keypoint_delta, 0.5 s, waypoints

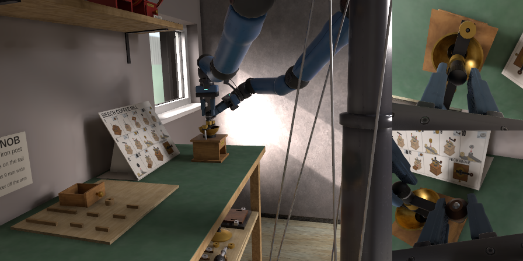R 72 218 1644, -85 50 -17, -20 -1 98, 29. L 43 208 1551, -1 100 0, -97 -1 25, 31. Base. Camera 1219, -1 18 98, 100 6 0

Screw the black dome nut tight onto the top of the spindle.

R500500500499499506501500495 L499500500517500449486499551 B500500500
